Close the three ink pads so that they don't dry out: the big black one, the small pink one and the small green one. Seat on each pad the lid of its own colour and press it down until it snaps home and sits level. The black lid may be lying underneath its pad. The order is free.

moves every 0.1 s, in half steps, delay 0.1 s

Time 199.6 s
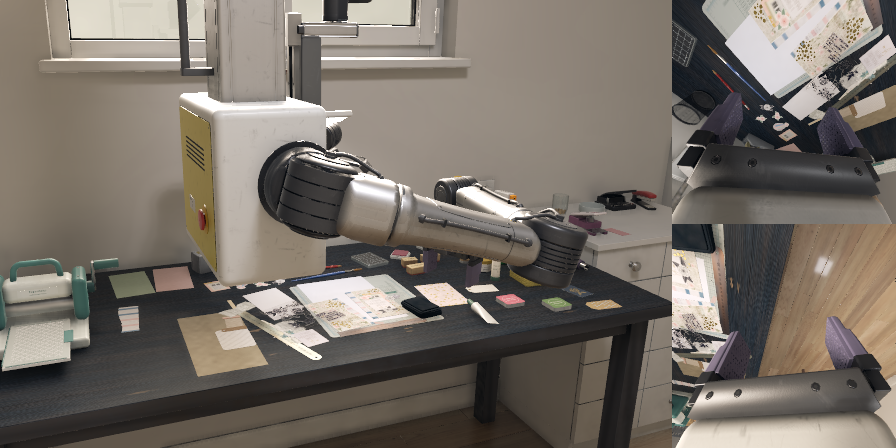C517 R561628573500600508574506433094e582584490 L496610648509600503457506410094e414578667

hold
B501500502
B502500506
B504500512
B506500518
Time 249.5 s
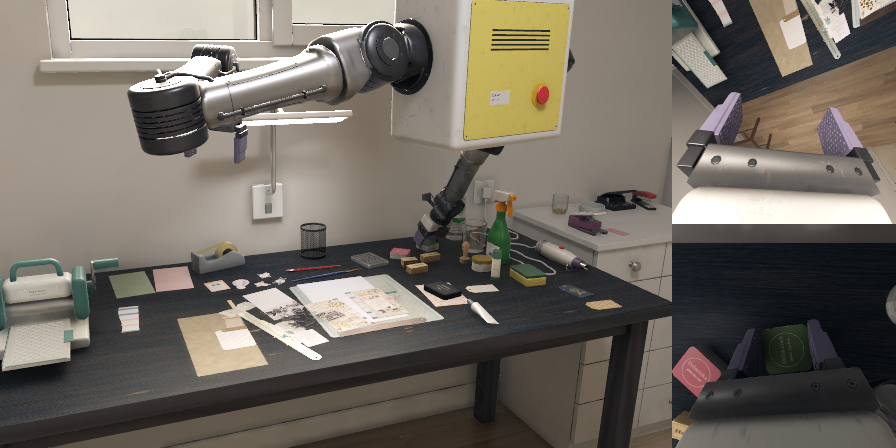C517 R573667757468582547583500555055e601567683 L439564571495600508597506478094e438533487

hold
hold
R502508498
R502512498
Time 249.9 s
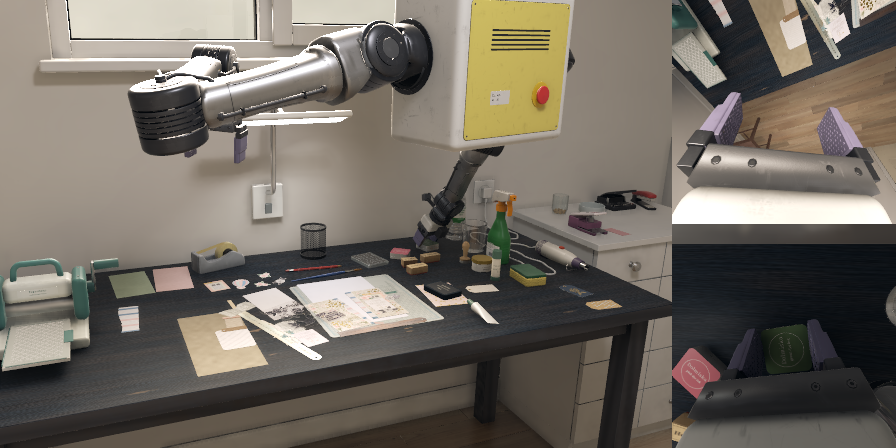C517 R573667757469582547583500555055e601568683 L439564571495600508597506478094e438533487

R497514494500498500500e489546461
R497516490e486556449
R500516486e489546457
R502516484500500500500e497528476
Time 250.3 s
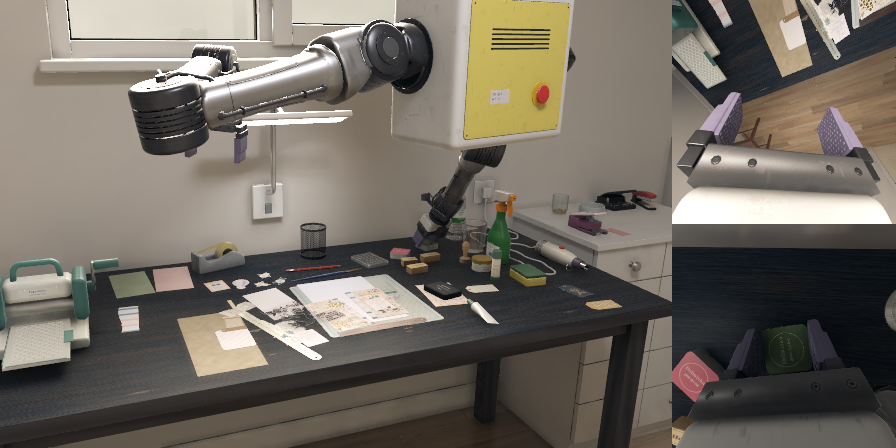C517 R573667759468582547583500556055e598574677 L439564571495600508597506478094e438532487

R505516487e507496505
R505512487e514470531
R504508485e520468532
R502504486e519476520
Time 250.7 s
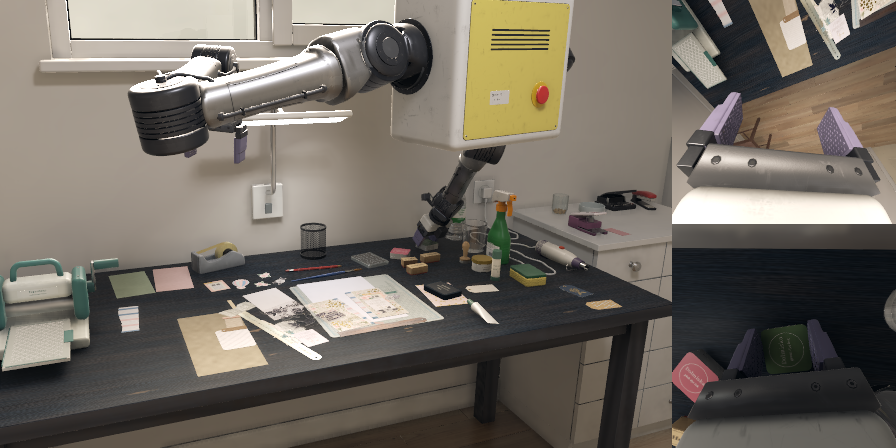C517 R573667759468582548583500556055e599573679 L439564571495600508597506478094e438533487

hold
R499502494
hold
hold
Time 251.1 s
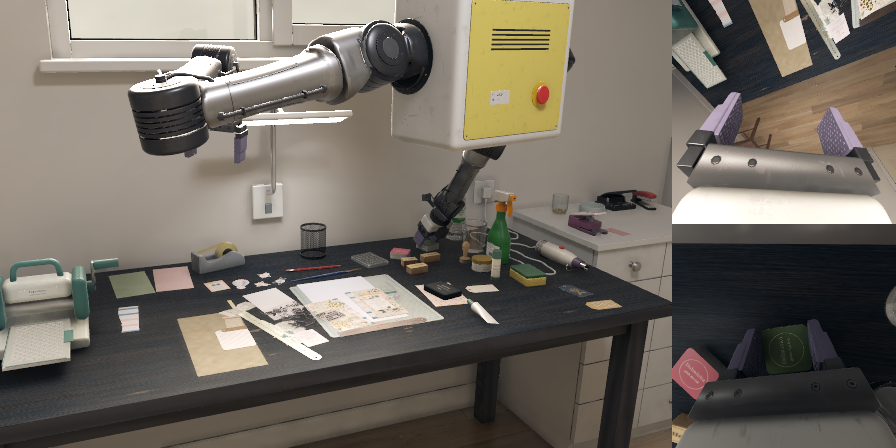C517 R573667757468582547583500556055e602569682 L439564571495600508597506478094e438533487

hold
R500502498500500500523
hold
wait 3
R500500500
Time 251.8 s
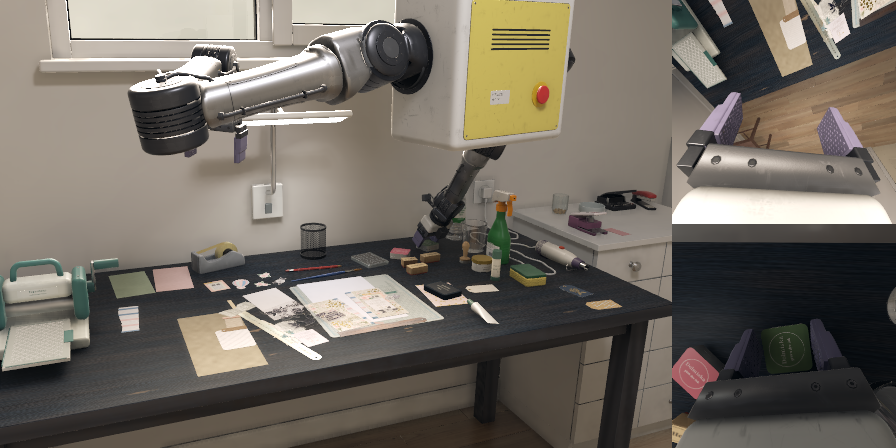C517 R573667757468582547583500556070e602569681 L439564571495600508597506478094e438533487

hold
hold
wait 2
R504488500500500500516
R506472497
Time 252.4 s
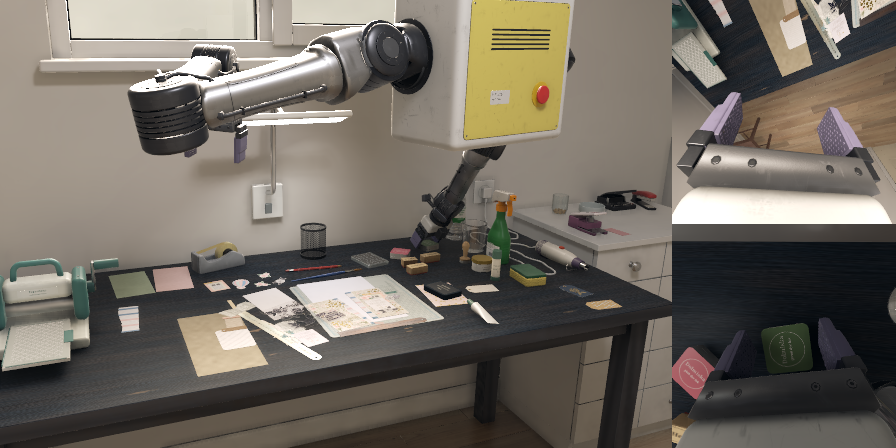C517 R573667757468582547583500556078e602569681 L439564571495600508597506478094e438532487

R507448495
R508430487
R513418476498500500500
R522416465
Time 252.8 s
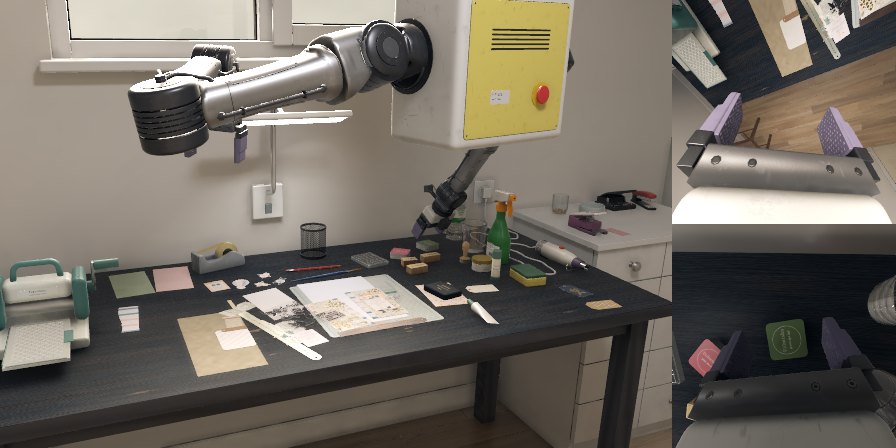C517 R575657755469582548583499556090e615554691 L439564571495600508597506478094e438533487

R527426458
R531438454
R527450458
R522462467
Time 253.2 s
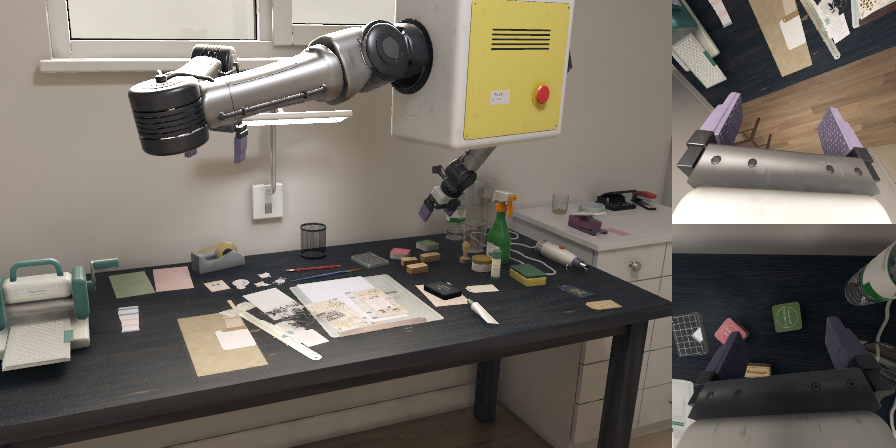C517 R581639746469582547583500555094e637535694 L439564571495600508597506478094e438533487

R515476478e537484491
R510486485e531494490
R505494491
R500498498
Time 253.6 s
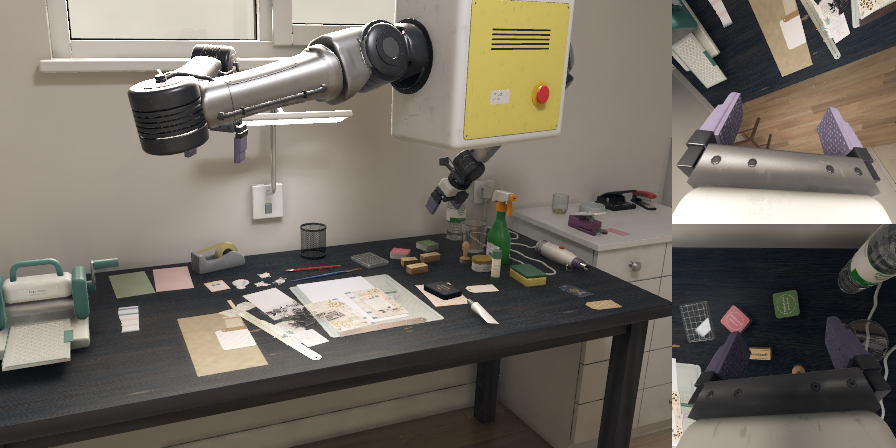C517 R584634742469582547583500555094e642533692 L439564571495600508597506478094e438533487

hold
hold
hold
hold
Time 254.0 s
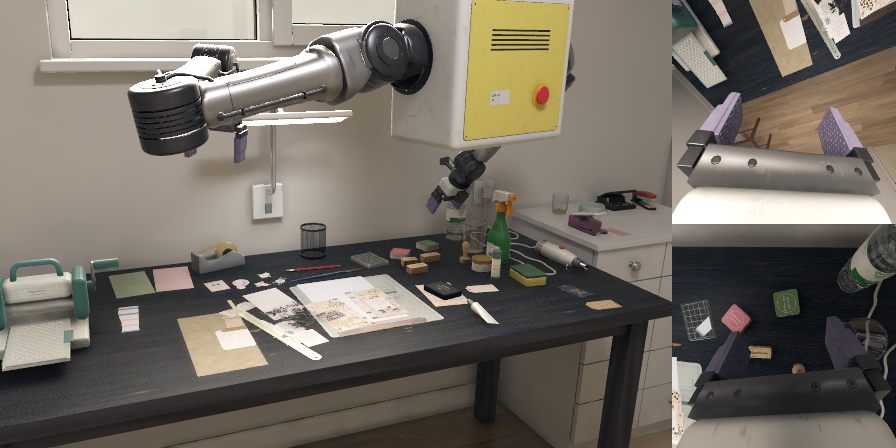C517 R584634741469582547583500556094e643532692 L439564571495600508597506478094e438533487

hold
hold
hold
hold
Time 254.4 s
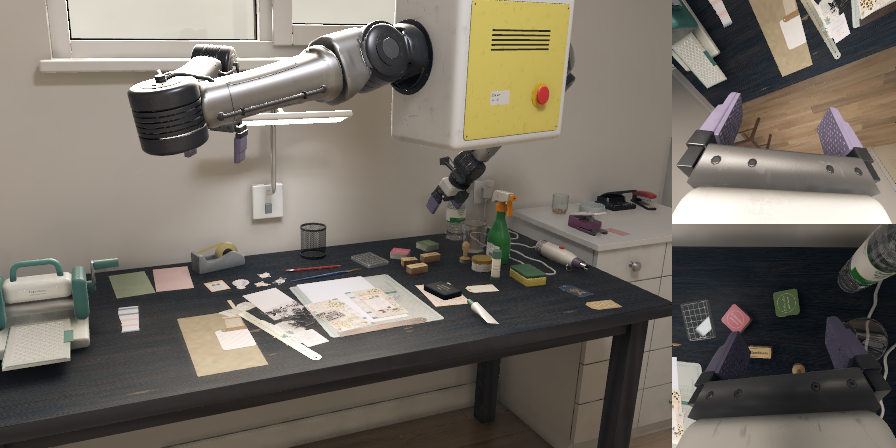C517 R584634741469582547583500556094e643532692 L439564571495600508597506478094e438533487

hold
hold
hold
hold
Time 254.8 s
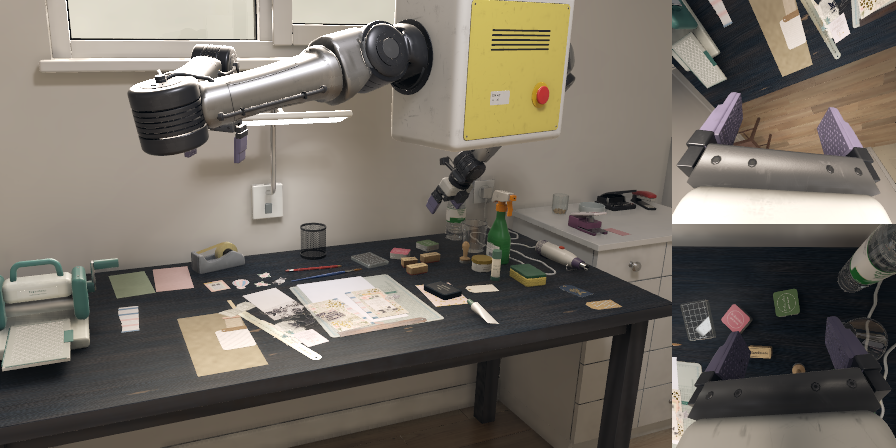C517 R584634741469582547583500556094e643532692 L439564571495600508597506478094e438533487

done
